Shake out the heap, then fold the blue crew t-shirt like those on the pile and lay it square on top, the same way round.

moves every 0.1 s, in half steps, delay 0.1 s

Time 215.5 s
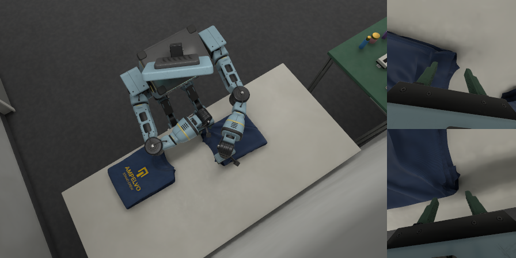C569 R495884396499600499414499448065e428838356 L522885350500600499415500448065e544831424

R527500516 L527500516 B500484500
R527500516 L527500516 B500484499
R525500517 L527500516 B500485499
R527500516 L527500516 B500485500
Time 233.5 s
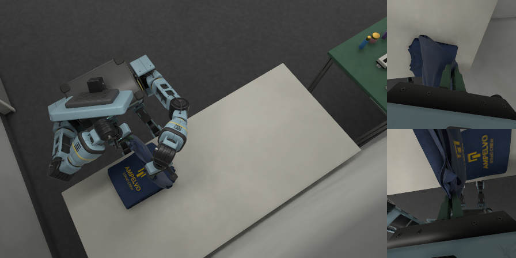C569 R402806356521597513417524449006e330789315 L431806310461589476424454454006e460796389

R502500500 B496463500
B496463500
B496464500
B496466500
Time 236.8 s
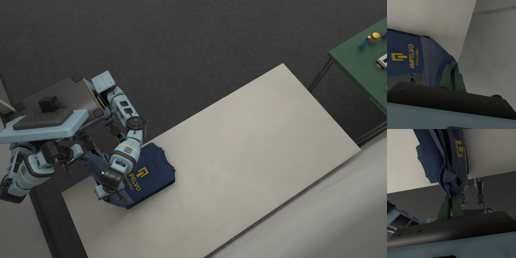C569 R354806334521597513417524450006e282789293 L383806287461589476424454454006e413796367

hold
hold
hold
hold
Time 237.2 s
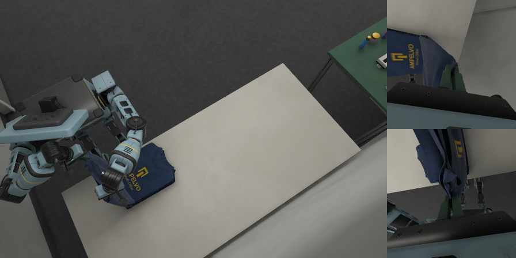C569 R354806334521597513417524450006e282789293 L383806287461589476424454454006e413796367

hold
hold
hold
hold
hold
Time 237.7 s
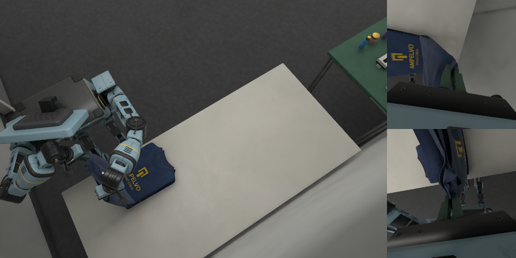C569 R354806334521597513417524450006e282789293 L383806287461589476424454454006e413796367

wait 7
R498502499 L498502499
R495504497 L493504496
R495504497 L488506493
R493506498 L487506491
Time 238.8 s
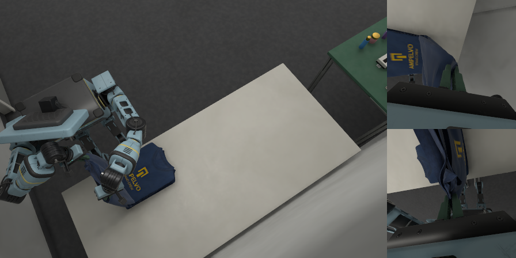C569 R354807333521597513417524450006e282790293 L382807287461589476424454454006e412797366

R493508496499500502500 L488506493
R493508496 L488508493
R495508497 L490508492
R495510497 L490508492
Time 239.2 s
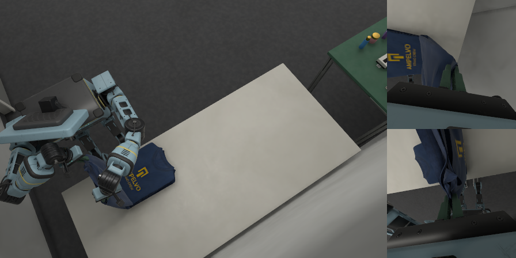C569 R352808333520597512417523449006e280791292 L379808285461589476424454454006e410797365

R495510497500500502500 L490510494
R495510497 L493510496
R496510499 L493510496
R496510499498500500500 L493510496
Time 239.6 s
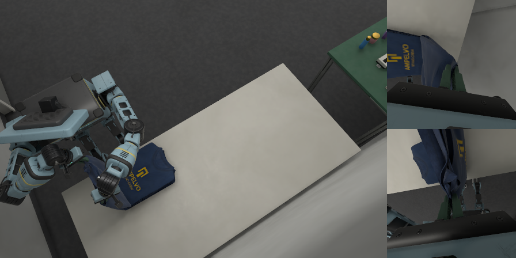C569 R351811332519597512417522449006e280792291 L377811284461589476424454454006e410798364

R498510499 L495512497
R498510499 L498510499
R500512500500500502500 L500510498500498500500
R500512500499500502500 L500510498
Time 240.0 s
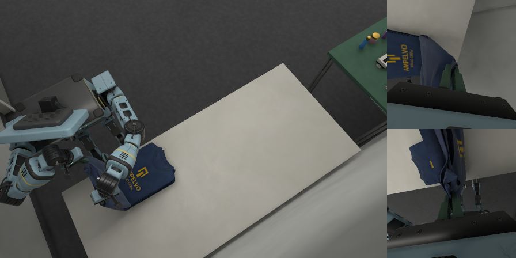C569 R351813332518598511417521449006e279793290 L376813283461589476424454454006e410800364

R500512500499500502500 L500512500
R500512500499500502500 L500512500
R500512500 L500514500
R500512502499500502500 L500514502
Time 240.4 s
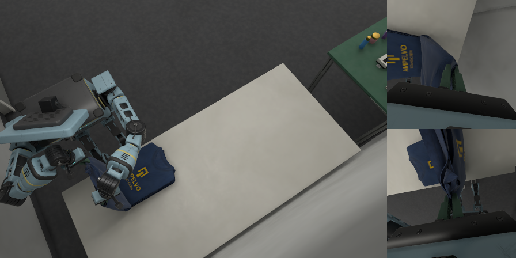C569 R351816332517598510416519449006e280794290 L376816283461589476424454453006e412802364

R500512502 L500512502
R500512502 L502510501
R500510500500500502500 L502508500
R502506500 L502506500
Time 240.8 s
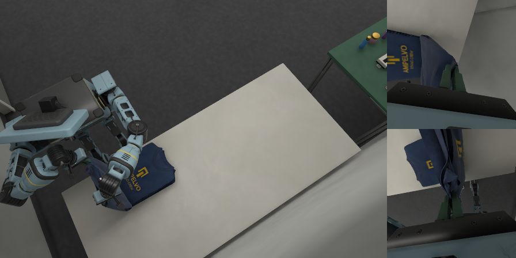C569 R351818332515598509416518449006e280795290 L377818283461589476424454453006e413803364

hold
hold
hold
hold
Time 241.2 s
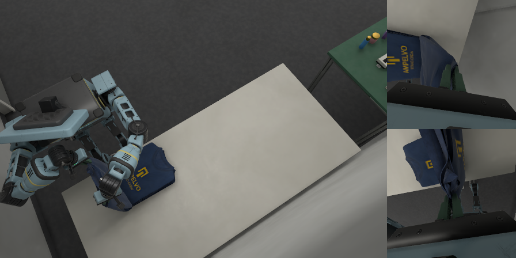C569 R351819332515598509416518449006e281795290 L377819283461589476424454453006e413804364

hold
hold
hold
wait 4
R505502503498500500500 L505504505
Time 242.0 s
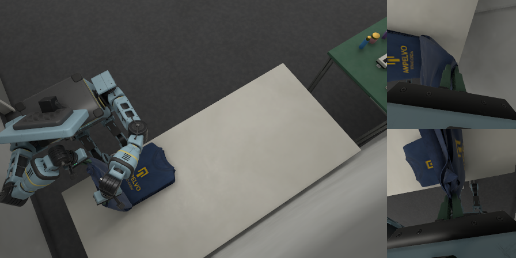C569 R351819332515598509416518449006e281795290 L377819283461589476424454453006e413804364

R510508508497500503500 L513508509
R518512514497498505500 L522512513500500500500
R525514517497498505500 L527514516
R525516517497500505500 L527516518
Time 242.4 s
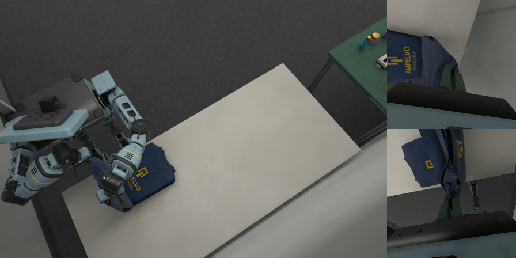C569 R355821334512599507416514448006e286795292 L381821286461589476424454453006e418806367

R525518517497500505500 L527518518
R524518515497500505500 L527520518
R524520515497500505500 L527520518
R523520517 L527520518
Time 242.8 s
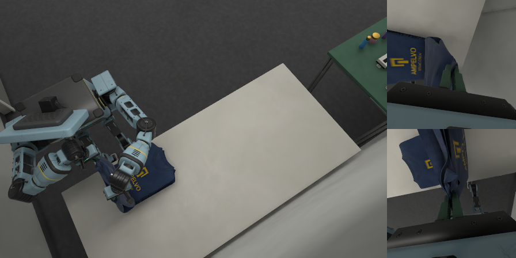C569 R360825338508600505415509448006e293795295 L387825290461589476424454453006e424810371

R523520517499500502500 L525520519
R524520515499500502500 L525520517
R525522517499500502500 L527520516
R523522517499500502500 L527520516
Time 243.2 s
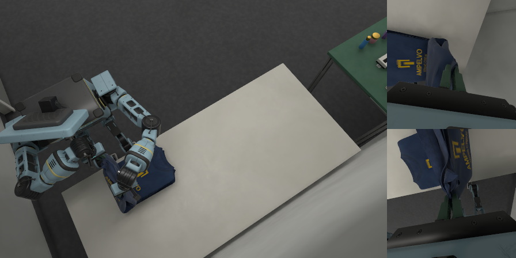C569 R365830341506600503415507448006e299796298 L393830294461589476424454453006e428813376

R522520515499500502500 L525520519
R525522517499500502500 L525522519
R525522517499500502500e525500517 L525522517
R522522515499500504500 L525522517
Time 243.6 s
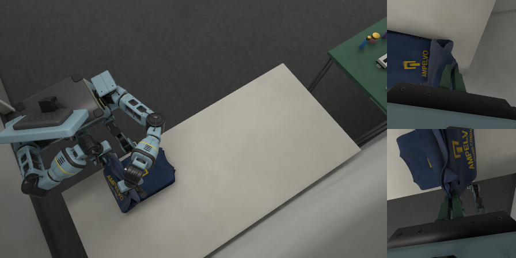C569 R370835345504600502415505448006e305797301 L398835297461589476424454453006e433816381

R522520515 L523522517502502500500
R523522517499500502500 L525522517
R523522517 L525522517500500500500
R523522517499500502500 L525522519
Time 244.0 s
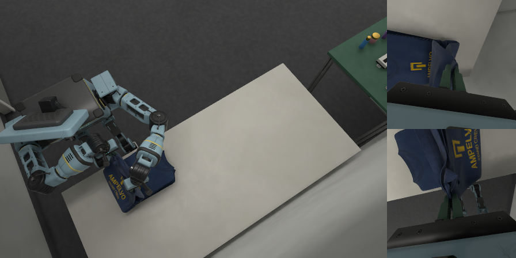C569 R375840348502600501415502447006e310799305 L404840301461589477424455454006e436820385

R522522515499500502500 L525522517
R520522514499500502500 L520520516
R517518512 L518518514
R513514509498500500500 L514514509
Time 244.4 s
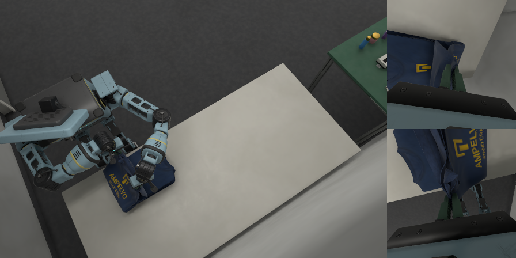C569 R380844351500600500415500448006e315801308 L408844305461589477424455453006e439822389

R508510506 L510510506
R505504503
L500500502
L500500500
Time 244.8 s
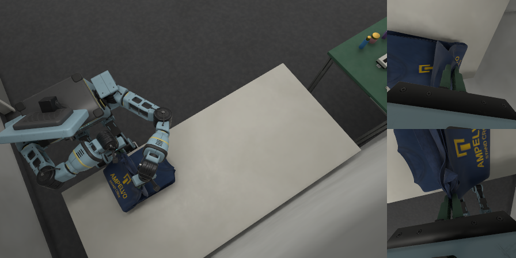C569 R381846352500600499415500448006e316801309 L410845305461589477424455453006e439823390

hold
L500500500
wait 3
R498500500
R498500499 L498500499 B500501500
R495500497 L495500497 B500502500
R493500498 L495500495 B500504500
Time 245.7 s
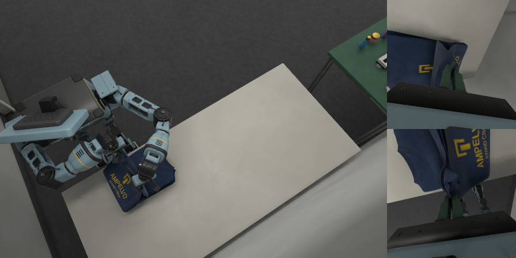C569 R381846352500600499415500447006e316801309 L410845305461589477424455453006e440823390

R493500496 L493500496 B500505500
R490500494 L490500494 B500506500
R486500493 L488500493 B500508500
R486500491 L485498489 B500509500
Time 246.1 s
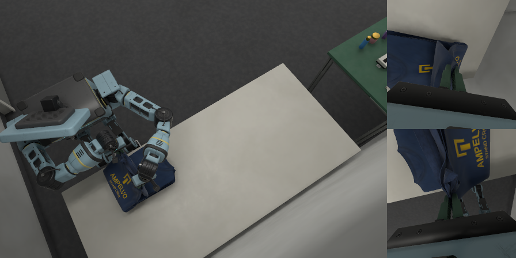C569 R381846352500600499415500447006e317801309 L410846305462589477424455453006e441823390

R485500489500500502500 L483500490 B500510500
R481500488 L481500488 B500511500
R478498487 L478500487 B500512500
R478498487e477496483 L480498486 B500513500
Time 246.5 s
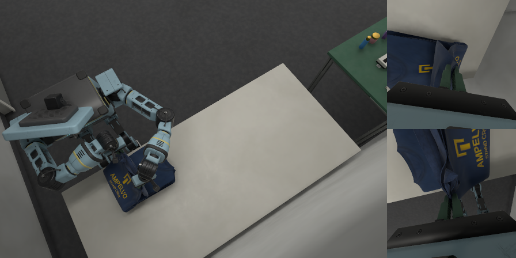C569 R381846352500600500415500447006e317802308 L410846305461589477424455453006e443823390

R476500487e478492485 L478500487 B500514500
R476500485 L476500485 B500514500
R474502486 L474500486 B499515500
R473500484 L473498484 B499516500
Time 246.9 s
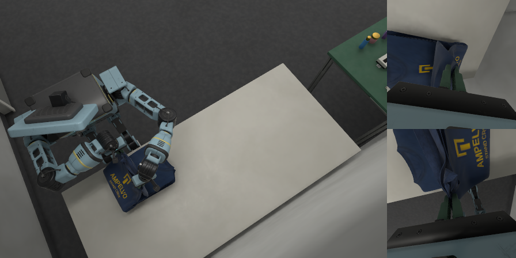C569 R381846352500600500415500447006e317801307 L410846305461589477424455453006e446822390

R473500484 L473498484 B500516500
R473500484 L473500482 B500516500
R471500480 L472502480 B500517500
R471500482 L471500482 B500517500
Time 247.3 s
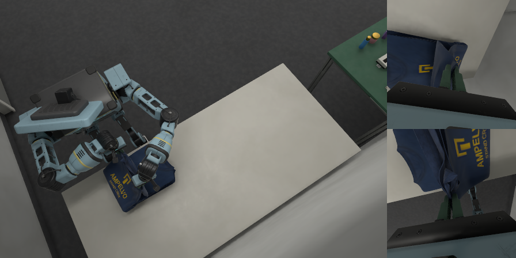C569 R381846352500600500415500447006e318802307 L410846305461589477424455453006e449822389

R471500484 L473498484 B500516500
R471500484 L473500484 B500516500
R471500482 L471500482 B500516500
R473500484 L471500484 B500516500
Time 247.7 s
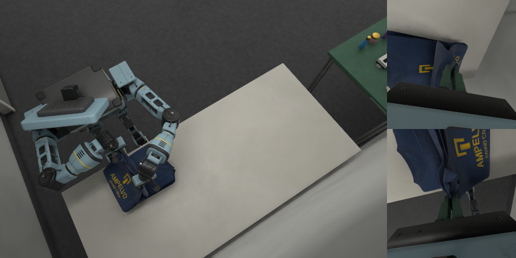C569 R381846352500600500415500447006e317803307 L410845305462589477424455453006e451821389

R476500485 L476500485 B500515500
R476500485498500500500 L476500485 B500514500
R474500486 L475500483 B500514500
R476500485 L478500485 B500513500
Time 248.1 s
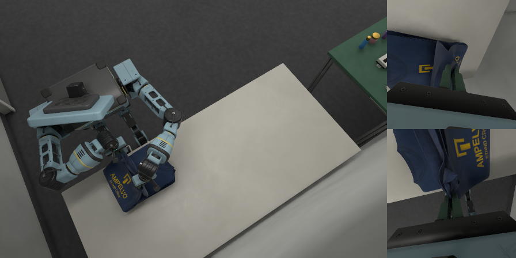C569 R381846352500600499415500447006e317803308 L410846305461589477424455453006e453821388

R481500488 L481498488 B500512500
R481500490 L481498488 B500512500
R483500490 L483500490 B500511500
R485500489 L486500491 B499509500
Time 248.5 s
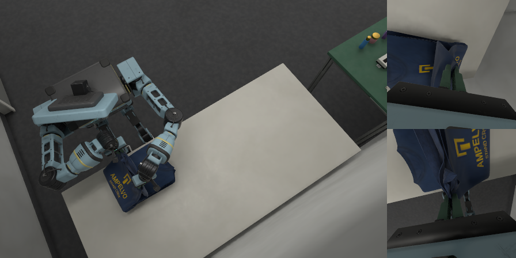C569 R381846352500600499415499447006e317804309 L410845305461589477424455454006e454820388

R486498491 L488500493 B499507500
R486498493 L486500493 B500506500
R490500494 L488500493 B500506500
R495502495 L495500495 B500504500
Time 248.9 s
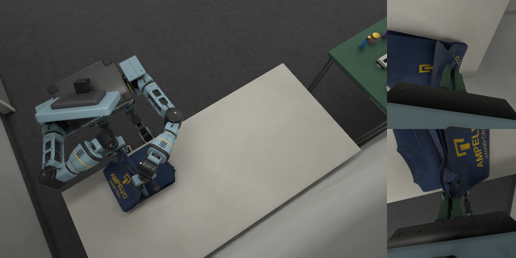C569 R381846352500600499415500447006e317804310 L410846305462589477424455453006e455820388

R498500499 L498498499 B500503500
hold
L498500499
hold
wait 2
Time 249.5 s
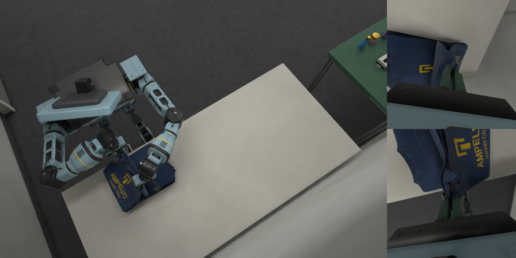C569 R381846353500600499415499447006e317804310 L410845306461589477424455453006e455820388

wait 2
R505504503 L505504503
R510508508499500502500 L512508507
R517514512499500504500 L519514512499500502500
R522516513497500505500 L524518515
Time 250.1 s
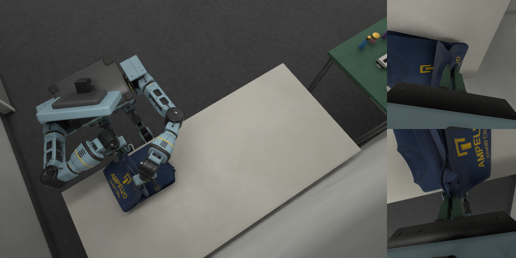C569 R383847354499600499415498447006e320805311 L412847307461589476424455454006e457821390

R524520515497500505500 L525520517499500502500
R524520515497500505500 L525520517499500502500
R522520515497500505500 L523520517499500504500
R522522515497500505500 L523522517499500504500
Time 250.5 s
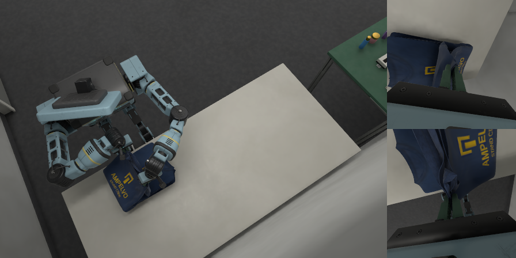C569 R388851357495600497415494448006e328806314 L417851310460588475425453454006e463825395

R522522515499500504500 L522522515499500502500
R520520516499500504500 L522522515499500502500
R520522514497500505500 L522522515499500502500
R520522514495500505500 L522522515499500502500
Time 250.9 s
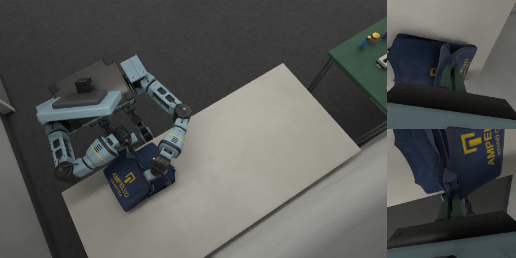C569 R392856360491600495415490448006e335808317 L422856314458587474426451454006e467829400

R520522514495500505500 L520522514497500503500
R520524514498500507500 L520522514
R520526514498500507500 L520524516499500502500
R520526514496500507500 L520526514499500504500
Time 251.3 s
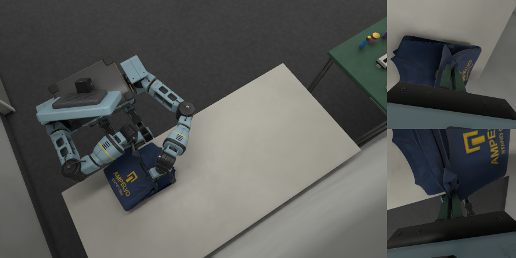C569 R397861363487599492416485448006e342810321 L426861317456586473427449455006e470833405

R520524514496500507500 L520526514
R518526514496500507500 L520526514499500502500
R516526515496500507500 L520526514499500502500
R518526514495500505500 L517526512499500502500
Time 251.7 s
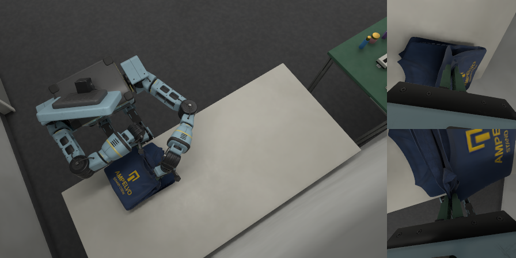C569 R401867366481598489417478449006e349812326 L431867320454585472428447456006e473837409

R517528510495500505500 L517526512499500502500
R515528511496500507500 L515528513499500502500
R515528511496500509500 L515528513499498502500
R515528511496500507500 L515528511497500503500
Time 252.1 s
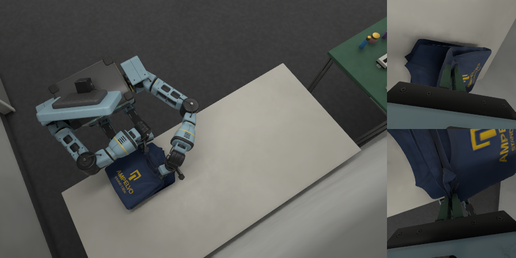C569 R404873369476596485418472450006e355815331 L434873322453583471429445456006e475841414

R513526511495500505500e522506523 L514526509499500502500
R510522508497500505500 L512522507499500502500
R508516506497500505500 L508516506499500502500
R505512505 L505512505
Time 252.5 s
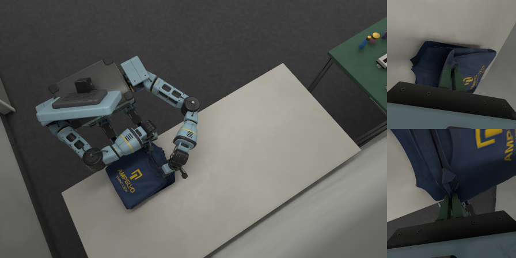C569 R407878370472594483420467451006e360817335 L437878324451582470430443457006e475843417

R503506503
L502502500
hold
hold
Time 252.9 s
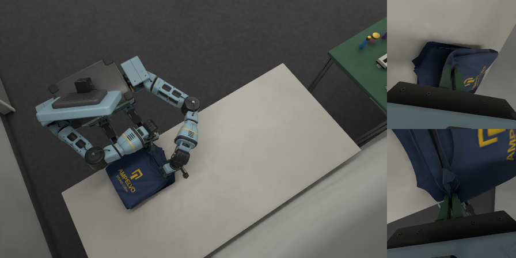C569 R408879371471594482420466451006e360817336 L438879325451582470430443457006e475844417

hold
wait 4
Re500514498
R500500498e499534496
Re500548498
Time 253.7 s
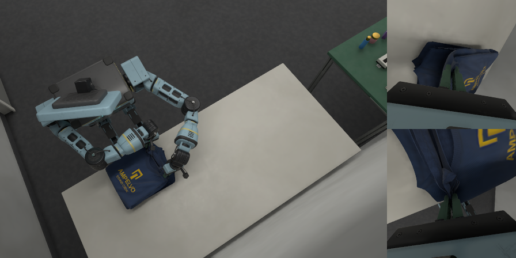C569 R408879371471594482420466451006e360821335 L438880325451582470430443457006e476844417

Re498548499
R500502500e499546502
R502504500 L503504503
R504506501 L505506503
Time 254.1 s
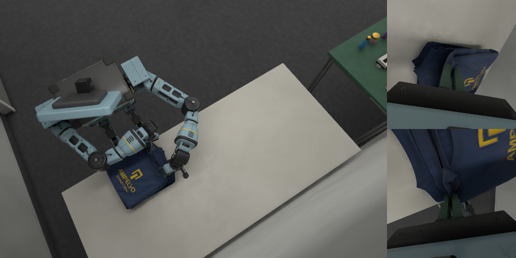C569 R408880371471594482420466451006e359830335 L438880325451582470430443457006e476844417

R508510506499500502500e508490508 L505510505499500502500
R508512508e511488512 L508512506
R510512508e509494510 L510514508499500502500
R510514506e506500509 L510512506499500502500
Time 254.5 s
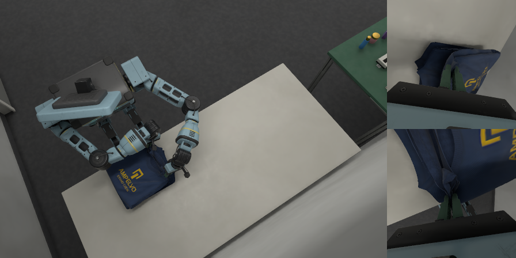C569 R410882372470594482420465451006e361828338 L440882326450581469431441458006e476845419

R507514504 L510514506499500502500
R507510504 L509510504
R507508504 L505508505
R505506503e501514504 L503506505500500502500
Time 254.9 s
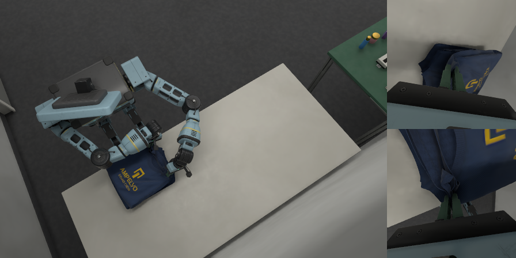C569 R411884373470594482420465451006e363829339 L441884327449580469431440458006e477847421

Re500516502 L503504503
hold
hold
hold
L500500500
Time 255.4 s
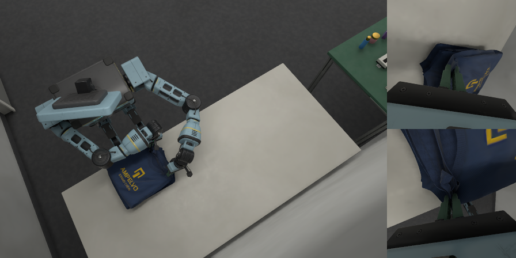C569 R411885373471594482420465451006e363831339 L442885328449580469432440458006e477847422

hold
R500500502502500500520 L500500500500500500520
hold
R500500500
hold
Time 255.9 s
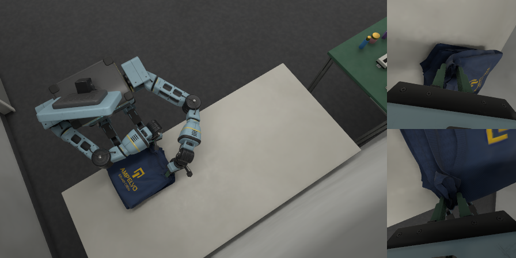C569 R411885373471594482420466451026e362831339 L442885328449580469432440458026e477847422

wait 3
R505500503501500498500 L505500503500500498500
R512502507502500493500 L512502505501500496500
R519502512506500490500e500496502 L519502510503500495500
R522500515507500488500e500488500 L524502513504498493500
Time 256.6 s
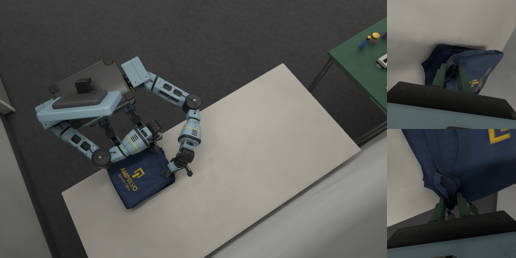C569 R413885374474595484419469450026e363831340 L443885328450581469431442458026e477846422

R524500515508502484500e499484494 L526500514506498490500
R527500516510502481500e496494493 L527502516507500488500
R526498514512500481500e491500490 L525498517507500488500
R524496515512500481500 L522496515507500488500
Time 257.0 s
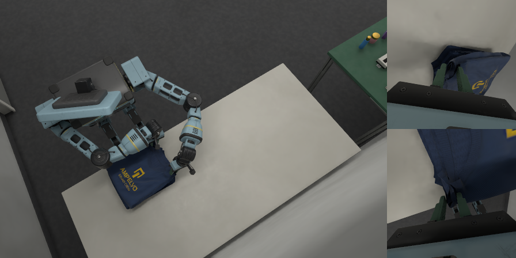C569 R419885378486599491416483449026e362829338 L449885332457586473427449455026e479843424

R519492512509500486500 L519494512509502487500
R514486509506500490500 L516486508509502486500
R512482505506500490500 L512482507507500486500
R509480504504500491500 L508480506507500488500
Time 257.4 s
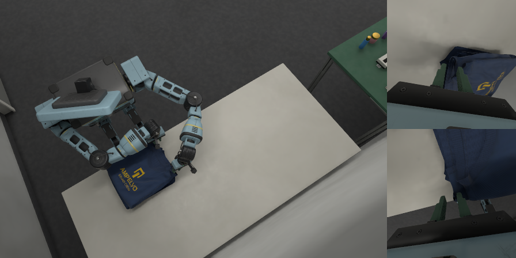C569 R423883380495600497415495448026e360829337 L453883334466591478422459452026e479839423

R505482503503500495500 L505482503506500492500
R503486503503500497500 L502486500503500495500
R502492501 L500494502501500498500
hold
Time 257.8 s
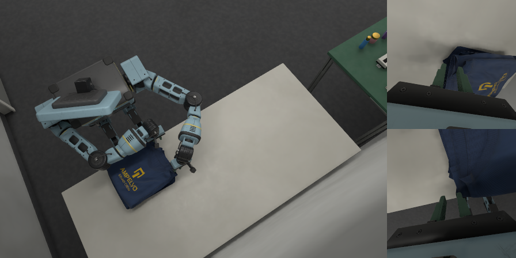C569 R424880381500600500415500448026e360828336 L454880335471594481420465451026e479837421

hold
hold
R497486495 L501484494
R494468491 L502466489
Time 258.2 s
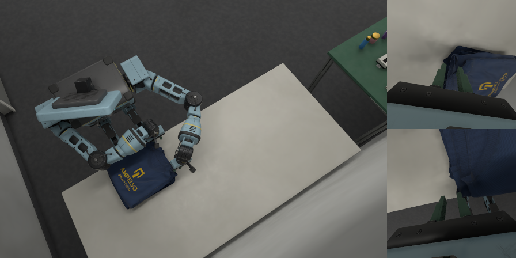C569 R424878381499600500415499448026e360828336 L454878335471594482420465451026e479837421

R488450484 L500448484
R483438481 L498440482
R478434479500498498500 L496434483
R476436477 L496436484501500498500
